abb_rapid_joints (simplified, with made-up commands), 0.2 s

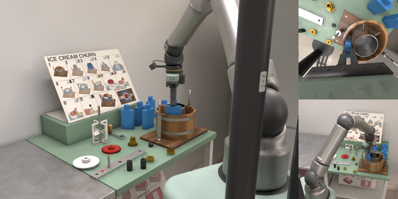R joints 19 35 11 94 -8 52 -56, 582 -106 177, -1 0 -100, 78 -62 0, 11. Torso joints 574. Base. Camera -409 505 512, 86 -43 -27, -45 -89 -1
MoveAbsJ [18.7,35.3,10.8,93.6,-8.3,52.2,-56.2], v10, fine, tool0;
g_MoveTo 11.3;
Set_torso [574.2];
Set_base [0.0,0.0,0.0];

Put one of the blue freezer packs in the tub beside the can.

MoveAbsJ [18.3,37.7,10.4,94.7,-8.9,48.7,-55.7], v200, fine, tool0;
g_MoveTo 0.0;
